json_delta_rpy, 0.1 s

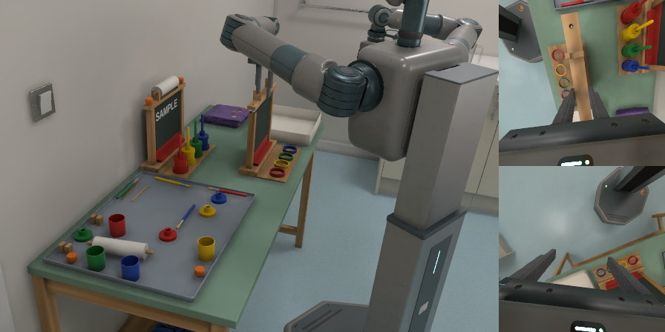R 423 -385 1109, 1 0 -100, 0 100 0, 128. L 676 -62 1049, 0 0 -100, 84 54 0, 31. Base. Camera -665 1206 1671, 66 -60 -46, -65 -76 6

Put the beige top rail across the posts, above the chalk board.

{"left": {"position": {"x": 0.3, "y": -0.3, "z": -3.2}, "grip": 0.17}}
